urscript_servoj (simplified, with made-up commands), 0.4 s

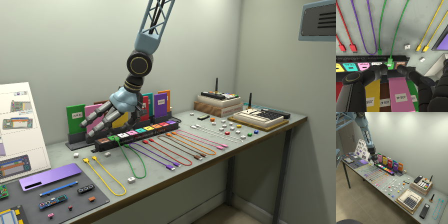R joints -59 68 0 89 -27 1 -40, 475 698 900, 20 33 -92, -60 78 15, 22, tips 0 -23 168, 30 126 155, 0 23 173, -30 126 155. Torso joints 769. Base. Camera -398 589 1231, 95 -9 -29, -9 -100 0
servoj([-1.0297, 1.1802, 0.0070, 1.5450, -0.4751, 0.0167, -0.6933])
rq_move(217)
set_thumb([0.000, -0.023, 0.168])
set_index([0.030, 0.126, 0.155])
set_middle([0.000, 0.023, 0.173])
set_ring([-0.030, 0.126, 0.155])
set_torso([0.769])
set_base([0.000, 0.000, 0.0000])

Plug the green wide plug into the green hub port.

servoj([-0.9693, 1.2199, 0.0171, 1.6895, -0.3498, -0.4701, -0.8692])
rq_move(197)
set_thumb([0.000, -0.031, 0.175])
set_middle([0.000, 0.027, 0.176])
set_ring([-0.030, 0.126, 0.156])
set_base([0.000, 0.000, 0.0003])
